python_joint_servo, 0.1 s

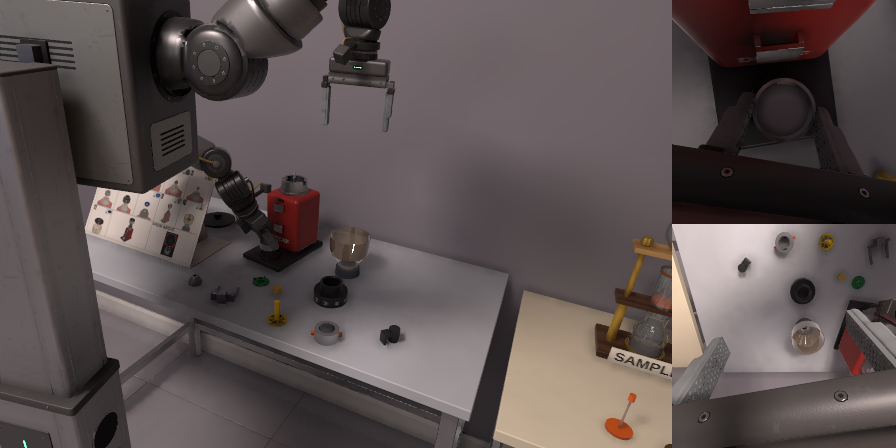R joints -5 133 8 139 -56 27 153, 319 -420 492, 0 0 -100, 0 100 0, 110. L joints 61 -14 -112 50 -32 -23 -74, 549 -154 70, 38 -33 -87, -65 -76 0, 54. Torso joints 908. Base. Camera -619 -575 703, 89 17 -42, 22 -97 6
right.servo_j([-0.080, 2.321, 0.138, 2.431, -0.970, 0.478, 2.668])
right.gripper.move(0.110)
left.servo_j([1.071, -0.249, -1.953, 0.871, -0.558, -0.410, -1.286])
left.gripper.move(0.054)
torso.move(0.908)
base.move(0.000, 0.000, 0.000)

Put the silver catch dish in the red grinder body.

left.servo_j([1.061, -0.257, -1.960, 0.843, -0.546, -0.396, -1.298])
left.gripper.move(0.045)
